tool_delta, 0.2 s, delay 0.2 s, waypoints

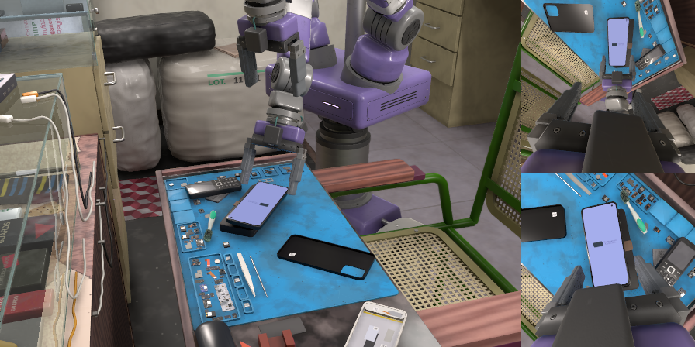R 2 538 1006, -24 87 -44, -92 -5 39, 94. L 17 315 974, 10 98 14, -81 0 59, 94. Camera 1239, -1 46 89, 100 3 0

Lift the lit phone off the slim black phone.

R498500509501500501500 L501499499500500500500
